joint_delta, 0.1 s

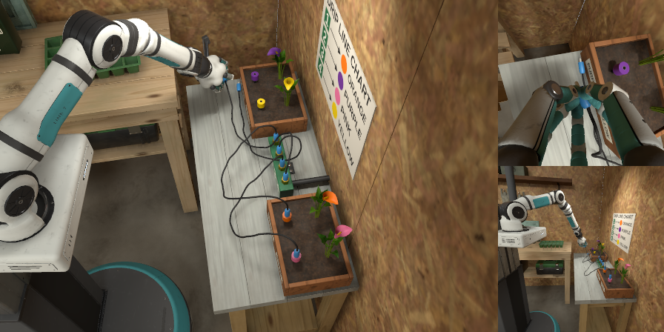R joints -58 63 80 74 1 40, 464 645 137, 31 51 -80, 60 -76 -25, 13, tips 0 -11 146, 9 -3 144, 13 9 147, -14 9 147, -10 -3 144. Torso joints 871. Base. Camera 573 -483 1342, -1 54 -84, 100 0 -2

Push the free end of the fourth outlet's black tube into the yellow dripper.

R499484512485498514487t500504498i497501499m490495495r510496496l503501499 B500500500
